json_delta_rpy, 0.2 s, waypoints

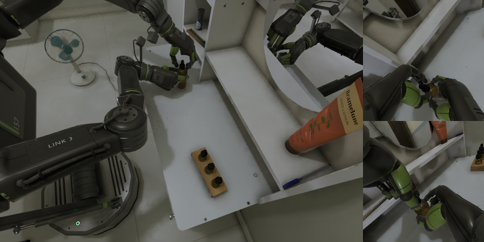R 597 106 71, 79 38 -47, 44 -90 1, 21, tips 15 24 123, 15 75 125, 7 44 63, -10 43 56, -22 41 51. L 599 105 114, 0 1 -100, -90 43 0, 26, tips 15 -26 124, 23 -67 125, 6 -68 125, -10 -40 64, -21 -39 59. Base. Camera 377 -387 594, 22 46 -86, 93 -37 4

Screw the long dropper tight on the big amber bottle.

{"right": {"position": {"x": -0.2, "y": -0.1, "z": -0.2}, "rotation": {"roll": 0.0, "pitch": 0.1, "yaw": 0.0}, "grip": 0.06, "thumb": {"thumb_x": 4.7, "thumb_y": 41.1, "thumb_z": -18.0}, "index": {"index_x": 7.7, "index_y": -49.9, "index_z": -23.9}, "middle": {"middle_x": 0.0, "middle_y": 0.0, "middle_z": -0.1}, "ring": {"ring_x": -0.3, "ring_y": -0.5, "ring_z": 0.0}, "little": {"little_x": 0.4, "little_y": 0.0, "little_z": 0.1}}, "left": {"position": {"x": 0.6, "y": 0.1, "z": 0.7}, "rotation": {"roll": -0.1, "pitch": 0.2, "yaw": 22.3}, "grip": 0.28, "thumb": {"thumb_x": -0.2, "thumb_y": -0.1, "thumb_z": 0.0}, "index": {"index_x": 0.0, "index_y": -0.1, "index_z": -0.1}, "middle": {"middle_x": 0.0, "middle_y": 0.7, "middle_z": -0.1}, "ring": {"ring_x": 0.0, "ring_y": 0.1, "ring_z": 1.5}, "little": {"little_x": 0.3, "little_y": 0.0, "little_z": -0.4}}, "base": {"forward": 0.0, "left": -0.1, "turn_left": 0.0}}
